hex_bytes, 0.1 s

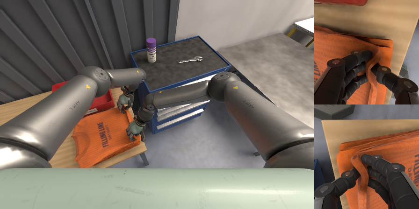R -145 745 253, -40 90 -18, -81 -44 -38, 6, tips 0 -18 145, 23 0 146, 0 6 147, -23 3 146. L -230 748 438, -39 90 -19, 82 44 37, 4, tips 0 15 144, 23 0 145, 0 -6 148, -23 0 145. Base. Head 0 57. Camera 1641, 0 84 54, 100 0 0

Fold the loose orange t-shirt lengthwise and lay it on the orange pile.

8097B8809800800800FFF8008008008008008008008008008008008007FE8338128007F67E9FF3800800800800800800800800800800800800800800800800800
